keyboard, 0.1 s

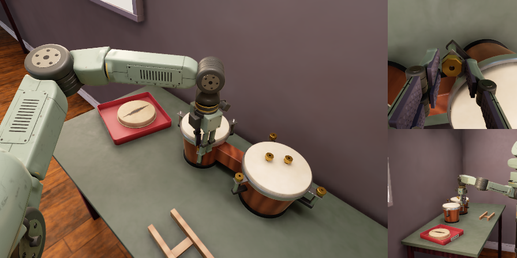R 58 521 495, 0 100 0, -58 0 81, 30. Base. Camera 697, 4 68 74, 100 -7 0

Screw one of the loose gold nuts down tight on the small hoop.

> x15
